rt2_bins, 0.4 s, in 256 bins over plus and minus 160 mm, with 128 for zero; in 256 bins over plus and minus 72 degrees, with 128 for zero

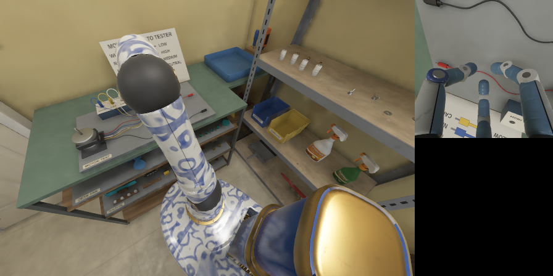R 452 -255 108, -1 -30 -96, 69 69 -22, 25, tips 0 -21 147, 18 10 147, -18 10 147. Camera -18 91 552, 34 -48 -81, -82 -58 0

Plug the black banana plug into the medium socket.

0 88 107 122 115 150 140 209 128 128 128 128 128 128 128 128 128
